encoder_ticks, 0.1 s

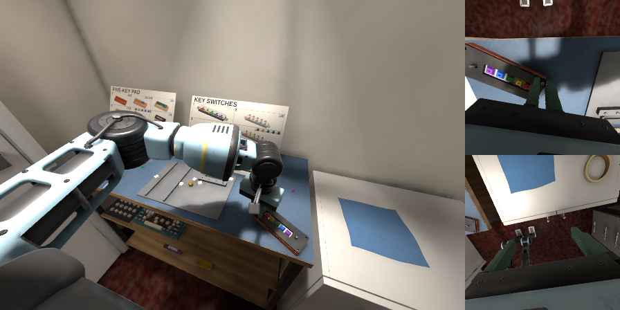R joints -3 114 41 115 -68 89 -141, 415 -377 200, 0 0 -100, 0 -100 0, 110. L joints 121 18 -103 95 94 -79 -119, 490 43 34, 0 0 -100, 27 96 0, 12. Torso joints 408. Base. Camera 195 28 468, 76 25 -60, 32 -95 0
2013,3342,2515,3357,1278,3064,443,110,3429,2256,880,3131,3113,1154,689,12,408,0,0,2048

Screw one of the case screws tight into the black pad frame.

2002,3343,2510,3359,1273,3055,443,110,3423,2253,871,3126,3113,1163,960,12,413,0,0,2048
